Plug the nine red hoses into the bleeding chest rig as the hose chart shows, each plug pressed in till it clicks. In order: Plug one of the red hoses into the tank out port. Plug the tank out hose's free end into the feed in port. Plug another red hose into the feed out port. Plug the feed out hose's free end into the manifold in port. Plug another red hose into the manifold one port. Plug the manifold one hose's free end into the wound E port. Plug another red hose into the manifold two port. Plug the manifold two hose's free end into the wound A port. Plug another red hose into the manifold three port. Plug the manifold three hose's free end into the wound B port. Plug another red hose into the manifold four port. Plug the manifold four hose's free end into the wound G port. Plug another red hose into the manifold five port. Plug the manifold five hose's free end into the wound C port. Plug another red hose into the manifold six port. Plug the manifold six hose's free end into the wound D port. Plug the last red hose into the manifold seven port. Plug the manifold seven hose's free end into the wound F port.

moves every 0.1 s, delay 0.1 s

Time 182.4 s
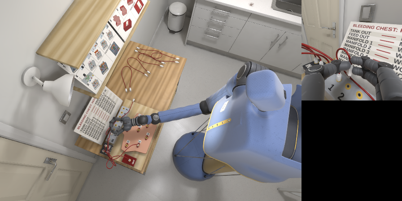C568 R417872344403520484483494598000t500486658i515506660m485511661e607869384

R499514500
R500505499
hold
R501499499
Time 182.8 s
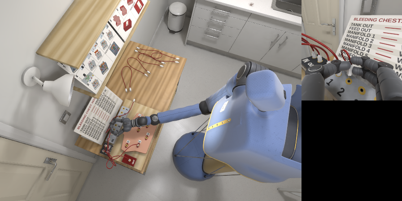C568 R416878344403520484483494598000t500486658i515506660m485511661e607869384

hold
hold
R502499500
R504500500
R505500501
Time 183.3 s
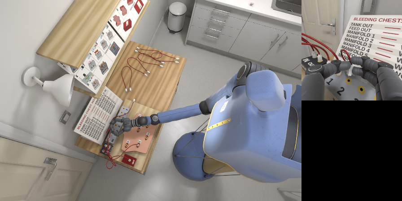C568 R416878344403520484483494598000t500486658i515506660m485511661e607869384

R505500501
R502501500
R499502498
R498503498
